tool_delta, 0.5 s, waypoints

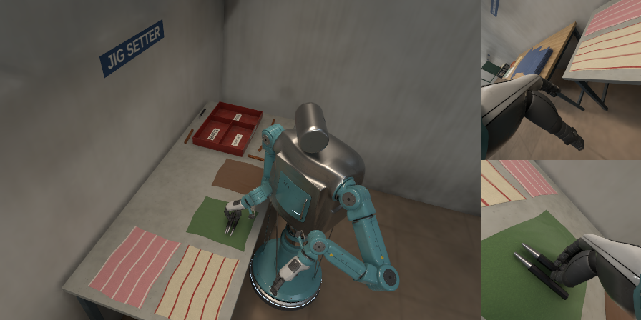R 41 1260 987, 0 100 0, -96 -1 29, 9, tips 15 35 124, 21 58 125, 5 59 125. L 242 1129 590, 0 100 0, 79 0 61, 96, tips 15 12 123, 21 -106 124, 4 -106 125. Base. Camera 1292, 4 66 75, 100 -6 0

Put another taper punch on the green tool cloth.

R500499502500500500491t500499500i500499500m500499500 L500500500 B500500500
